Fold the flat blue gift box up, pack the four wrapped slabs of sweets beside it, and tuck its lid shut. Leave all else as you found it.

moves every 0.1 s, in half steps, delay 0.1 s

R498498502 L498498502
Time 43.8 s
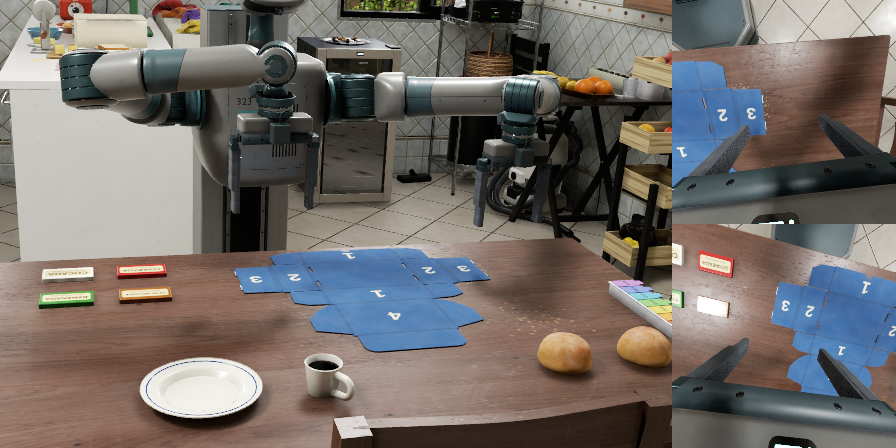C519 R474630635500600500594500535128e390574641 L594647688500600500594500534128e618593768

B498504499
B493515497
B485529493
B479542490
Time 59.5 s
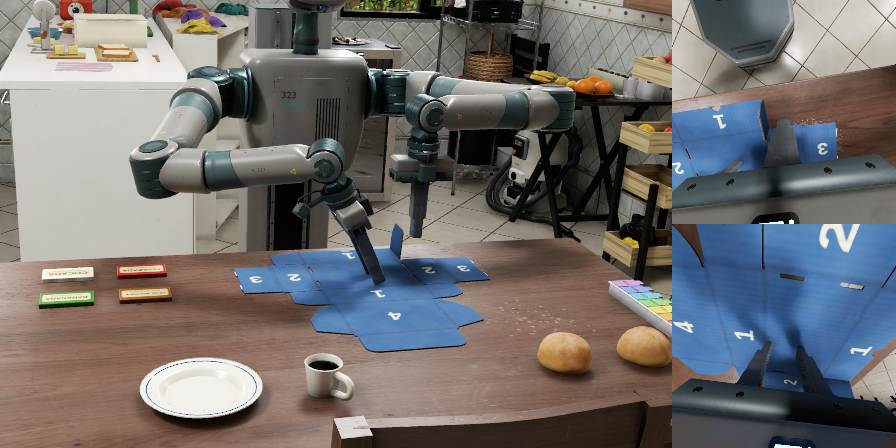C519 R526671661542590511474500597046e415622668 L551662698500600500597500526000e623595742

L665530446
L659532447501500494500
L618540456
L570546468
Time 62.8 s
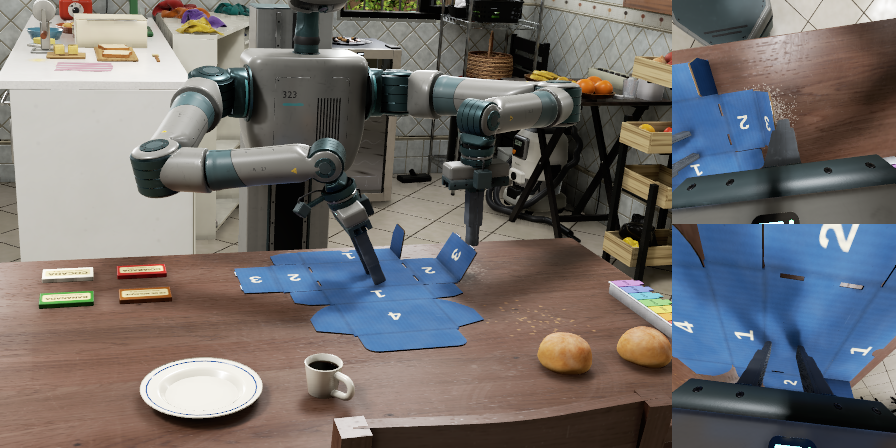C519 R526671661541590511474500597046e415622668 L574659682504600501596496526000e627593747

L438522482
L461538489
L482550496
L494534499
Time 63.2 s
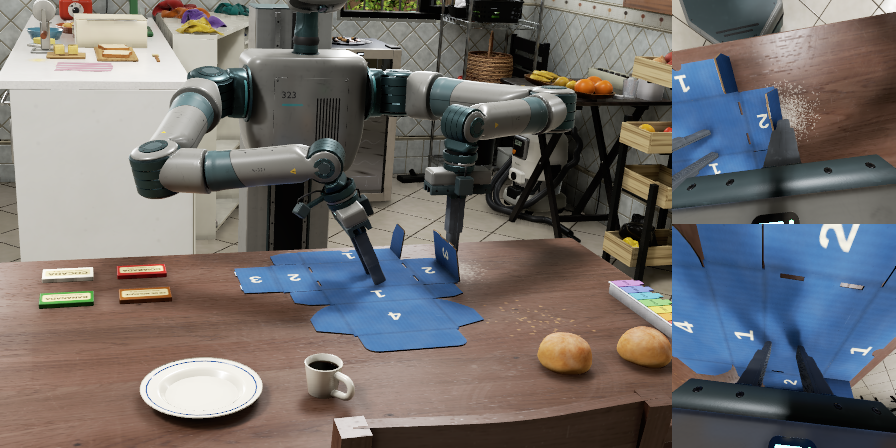C519 R526671661542590511474500597046e415622668 L565663680501600500597499526000e623596741

L494506499
L489480495
L481468494
L475462492
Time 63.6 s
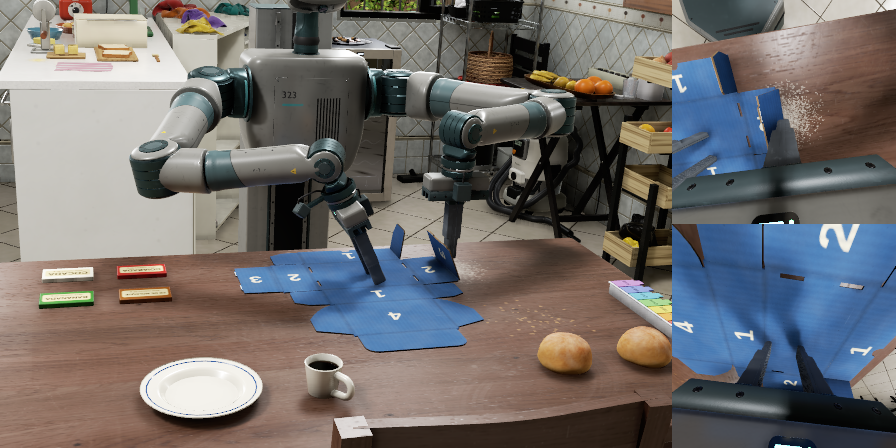C519 R526671661542590511474500597046e415622668 L564664680500600500597500526000e623598741

L471462492e485474484
L467462491
L463462490
L457464489
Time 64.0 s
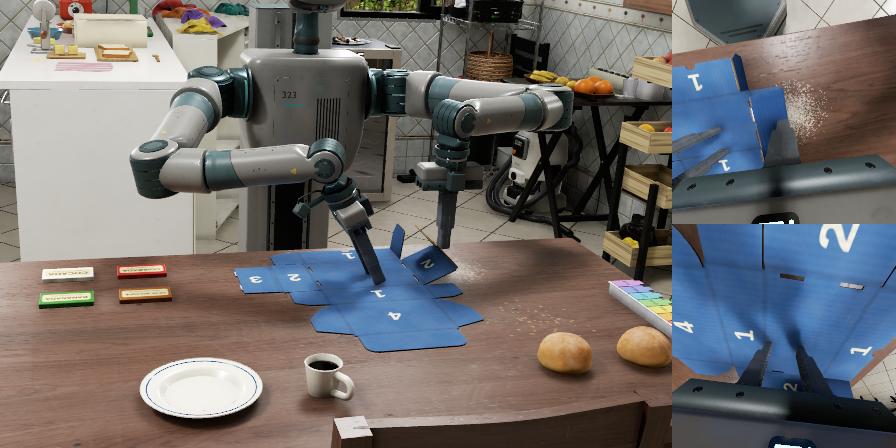C519 R526671661542590511474500597046e415622668 L560659679500600500597500526000e620594739

L452466487
L448470486
L446474486
L448482486
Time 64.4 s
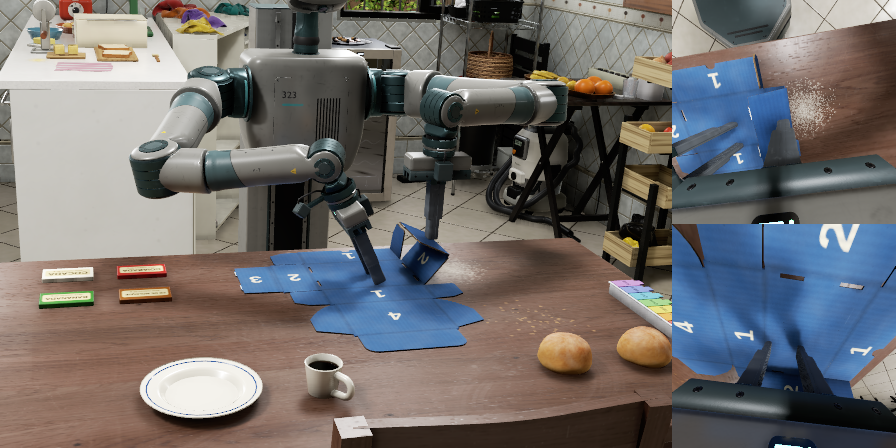C519 R526671661542590511474500597046e415622668 L553653677500600500597500526000e616591734

L452488487
L465494490
hold
hold
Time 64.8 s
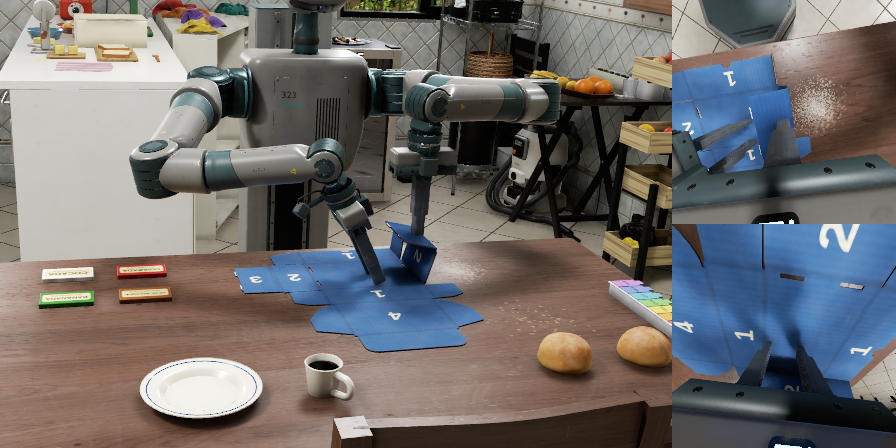C519 R526671661542590511474500597046e415622668 L546651675500600500597500526000e611589729

hold
hold
L527500506
L554502514
L577510521e552506550
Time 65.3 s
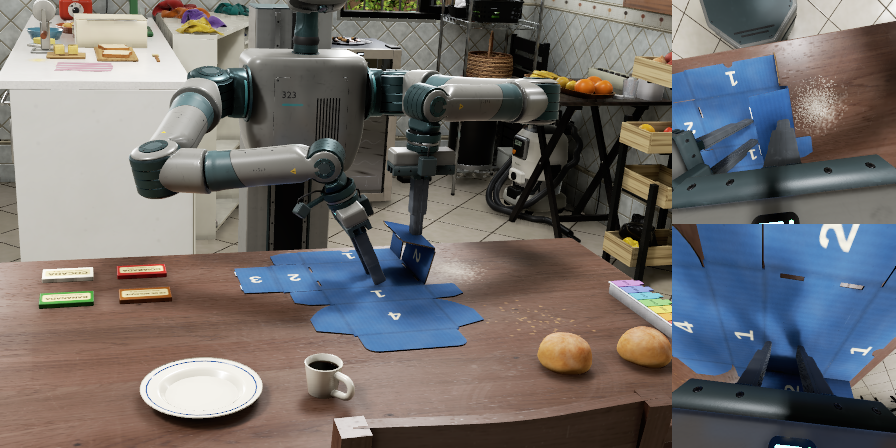C519 R526671661542590511474500597046e415622668 L546651675500600500597500526000e610589729

L587520523
L594526521
L603528517
L612526502
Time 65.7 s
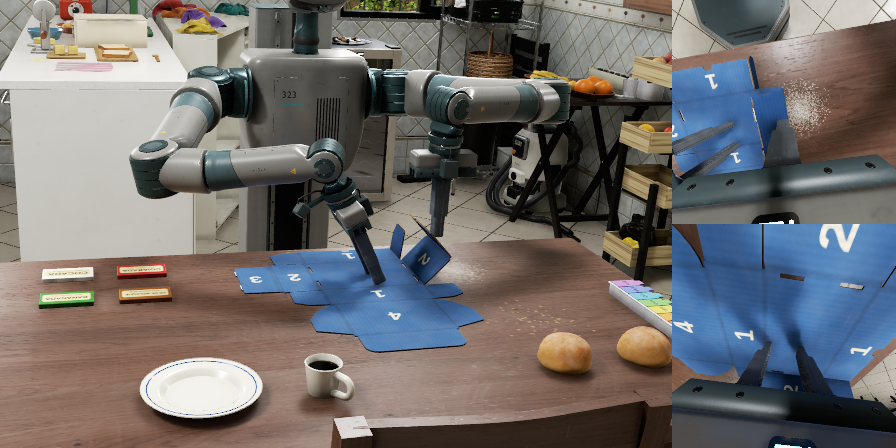C519 R526671661542590511474500597046e415622668 L558653678500600500597500526000e619591737

L615524482
L598528438
L570536397500500498500e470516461
L519554377501500494500
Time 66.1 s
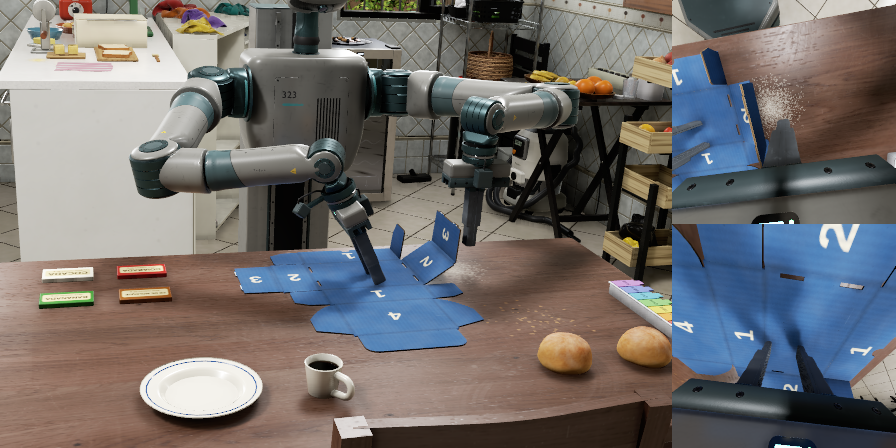C519 R526671661542590511474500597046e415622668 L575657676499600500597501526000e625594745

L472566385500500490500
L447572417501500488500
L444568449
L455548472
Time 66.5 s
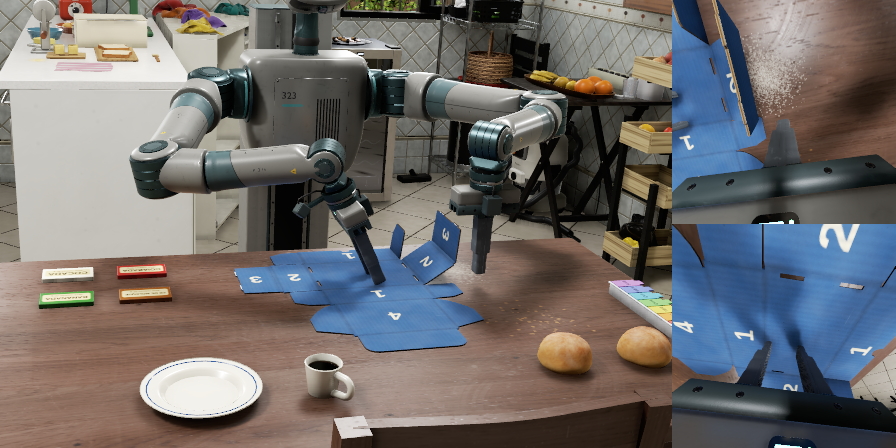C519 R526671661542590511474500597046e415622668 L576666659503600501597497526000e615598732

L467526484
L475510490
L481500494
L487492495
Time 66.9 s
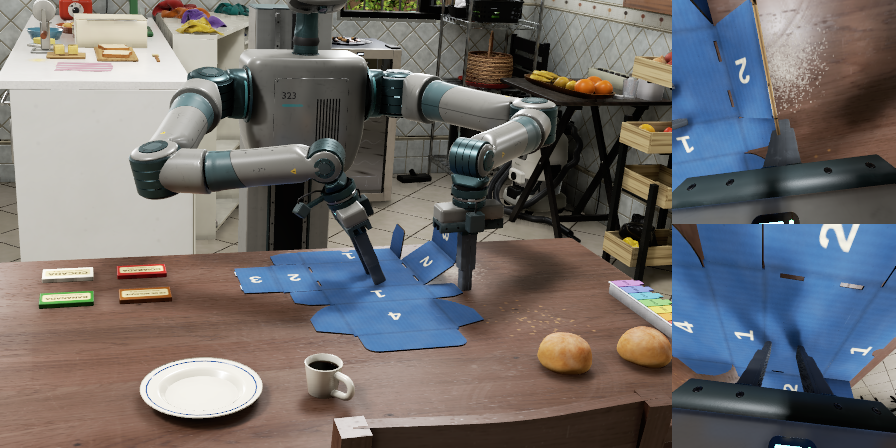C519 R526671661542590511474500597046e415622668 L570672655505600501596495526000e610601727

L487484495
L486474497
L482468496
L479464493
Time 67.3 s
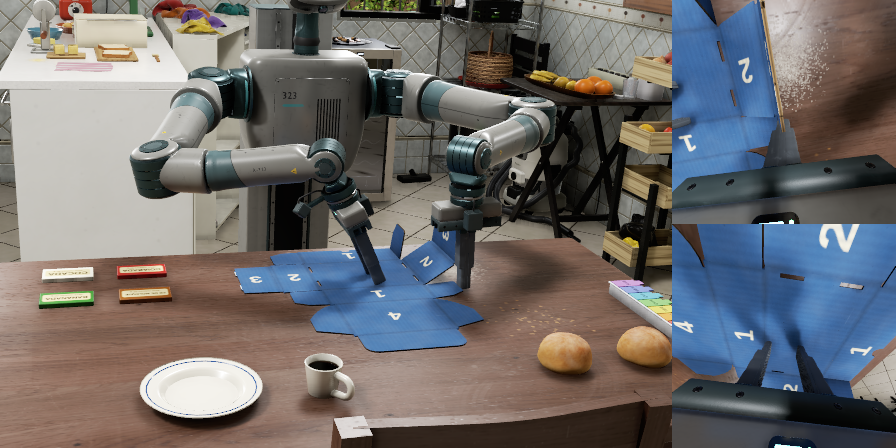C519 R526671661541590511474500597046e415622668 L569671655506600502596494526000e609600727

L473460492
L463456490
L454456488e475472482
L438464482496502509500
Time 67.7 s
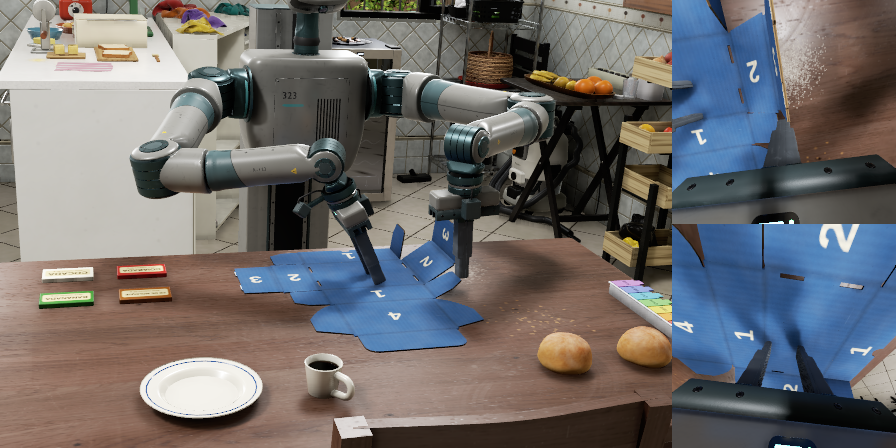C519 R526671661541590511474500597046e415622668 L567665655507600502596493526000e607597726

L423478479495502515500
L411498476493502521500
L409518476494502525500
L419524476492500529500
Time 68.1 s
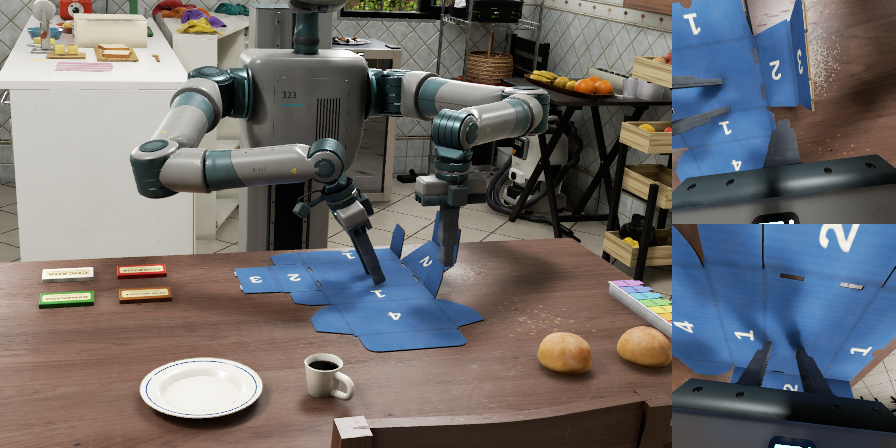C519 R526671661542590511474500597046e415622668 L557660652501600500597499526000e603595722

L427536480491500533500
L440550485492500529500
L454558488493500521500
L471544494497500514500
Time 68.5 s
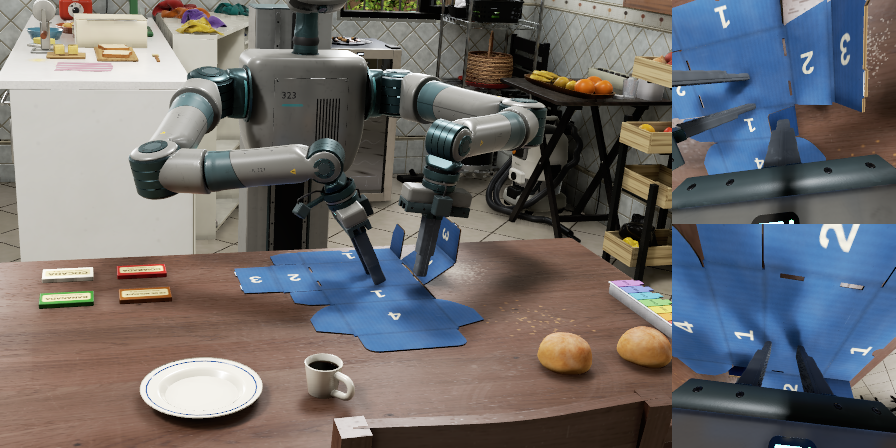C519 R526671661542590511474500597046e415622668 L545665649486599496596515526000e602602722

L484528497
hold
hold
hold
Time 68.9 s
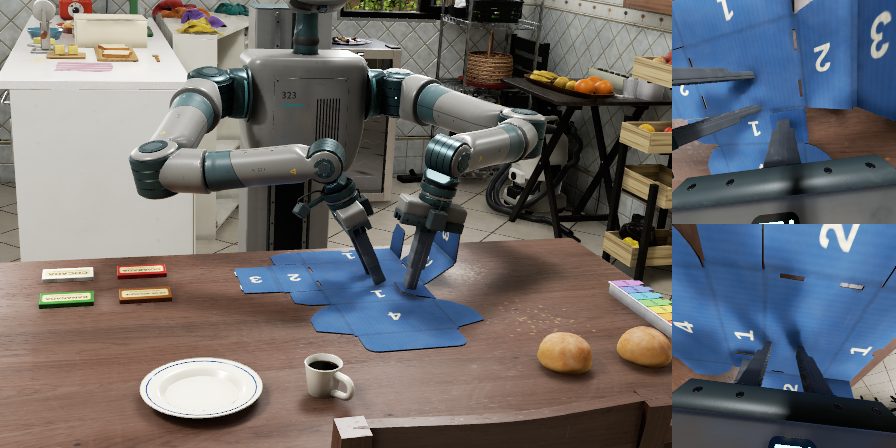C519 R526671661542590511474500597046e415622668 L542670648480598494594521525000e603607722

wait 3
L502502500
hold
hold
L516478503501500494500e498478498
L529454508503500488500e500458500
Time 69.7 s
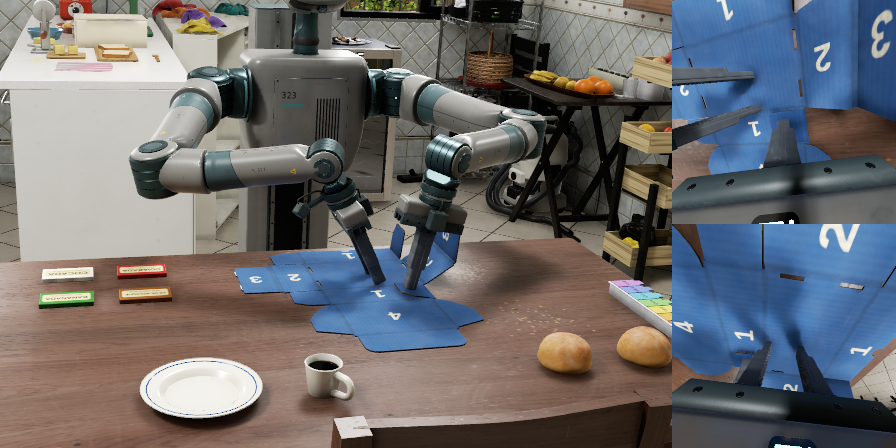C519 R526671661542590511474500597046e415622668 L542670648480598494594521525000e603607722

L546440512505500479500e498442500
R500530502 L558444517508500473500
R500516502 L569462519508500471500
R500498502 L575474521508500475500
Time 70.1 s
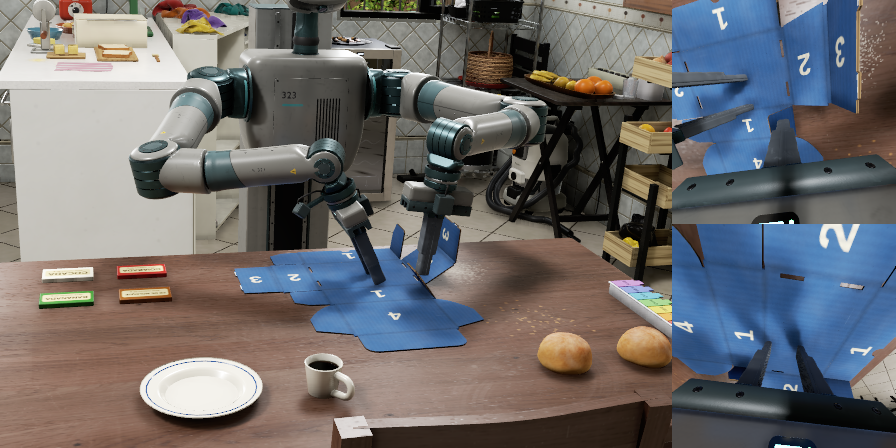C519 R526671661542590511474500597046e415622668 L549662650491600497596510526000e603599722

R500474502 L564456518504502482500
R496450501499502504500 L541426519502510492500
R477428493503516507500 L497414530496538501500e517458518
R449424481507532514500 L459420546492568508500e518466518
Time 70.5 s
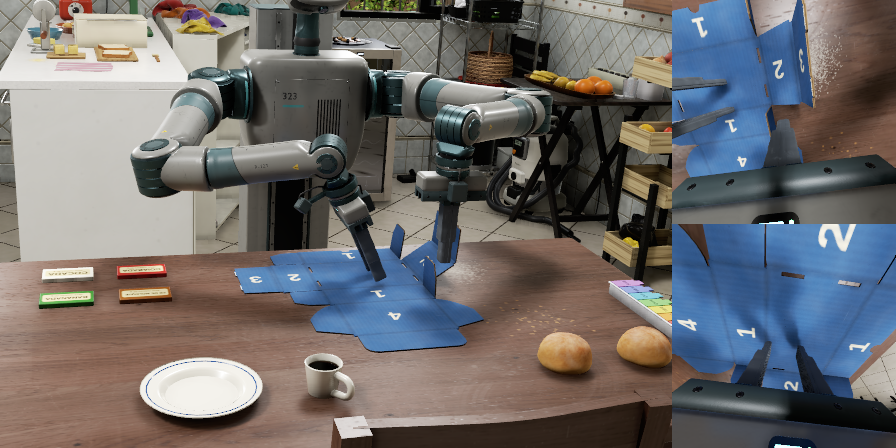C519 R526667661540591511474500597046e416621668 L558655652499600499597501523000e605594724

R413438460511558523500 L428440556489594512500
R383456443516578530500 L413456561489610514500
R366470431518592537500e448442503 L405472557487616513500
R360478428520600539500 L400486554485618511500
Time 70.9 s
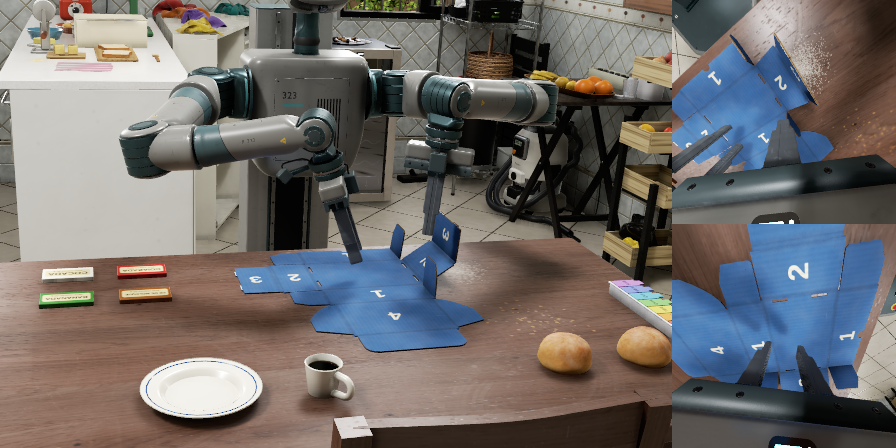C519 R513658655532595506506492600046e411612668 L548645660492600496596507474000e608589727

R369486426516604538500 L396498545484618509500e485522484
R381496427513608536500 L393510540480618506500e475524476
R395508428507610534500 L396530534480612506500
R407516428501610533500 L406550528483600504500
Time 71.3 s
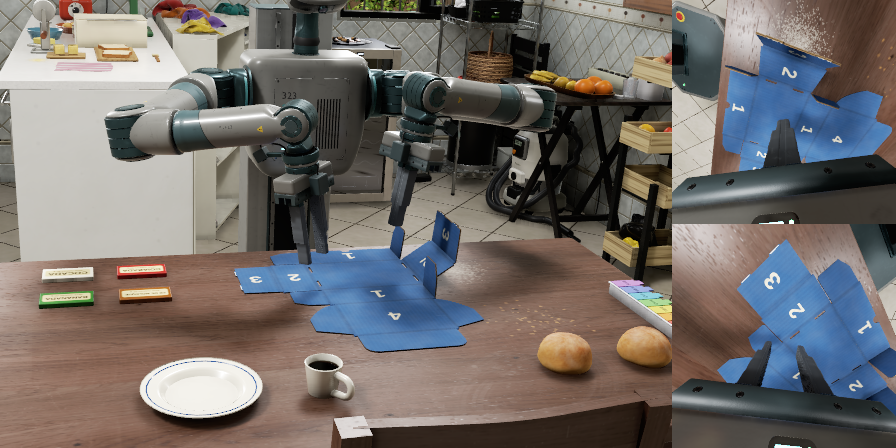C519 R492656643514599502560490580046e404604668 L532645667484599494561505421000e607592726

R421518433499604531500 L434572520487572503500
R433516442498592528500 L461584512
R453512461498566520500 L484568507496518501500
hold
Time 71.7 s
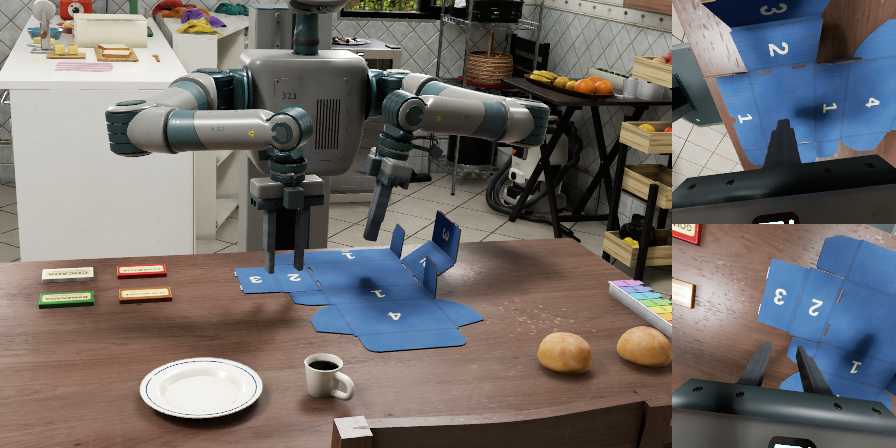C519 R480659632498600499593502536046e404601668 L521656670481598494527500404000e603600722

hold
hold
hold
hold
hold
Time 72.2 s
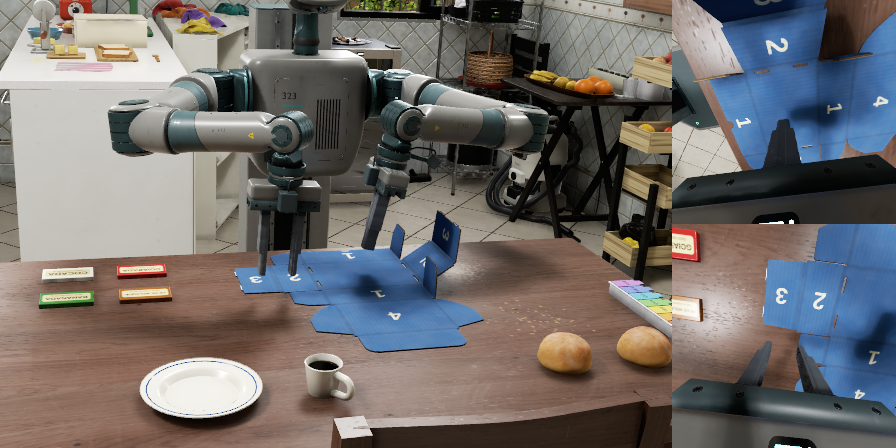C519 R478659631494600499596506526046e405601668 L521659670480598494526499403000e603603722

hold
R502498502
R503498503 L502496502
hold
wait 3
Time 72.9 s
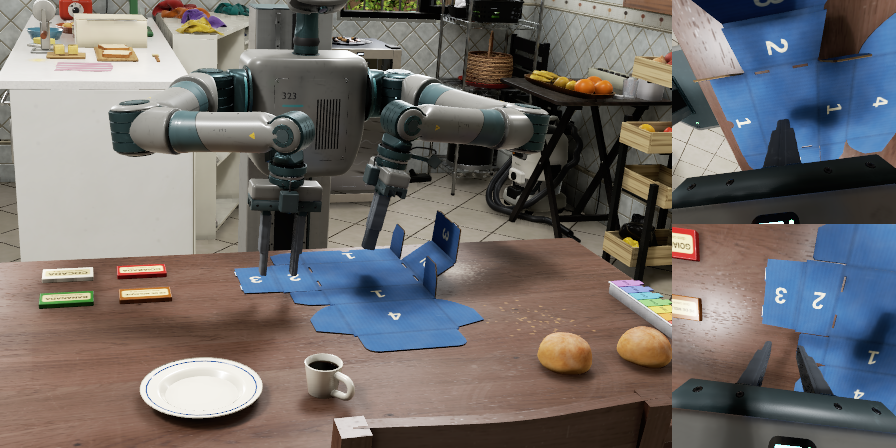C519 R478659631494600499596506526046e405601668 L521659670480598494526499403000e604603722

R500498502500500500460 L502526502500498500540
R500504502500500500460 L503552503500498500540
R506532501500498500462e507512497 L505570505500498500540
R512562501 L505572503500498502540
R518576502 L503564503500498502536
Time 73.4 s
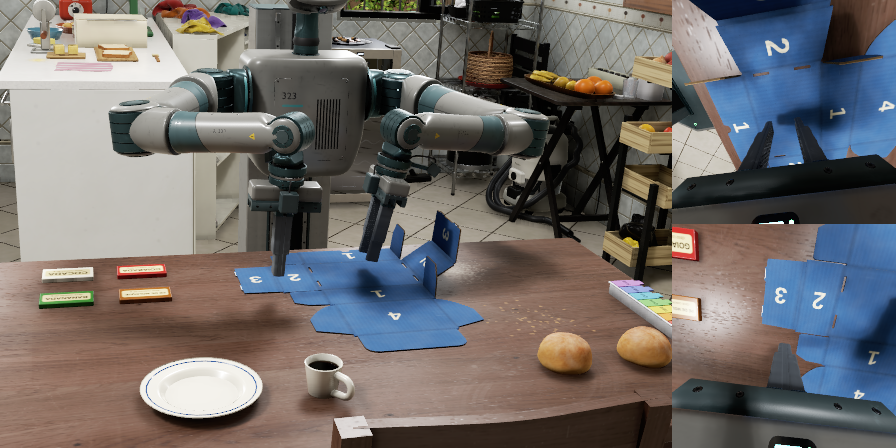C519 R478661631494600499596506526000e405602668 L521665671480598494527500404040e604607723

R521572505 L502558502
R521548507 L500538502500500500500
R521526507
R522510503
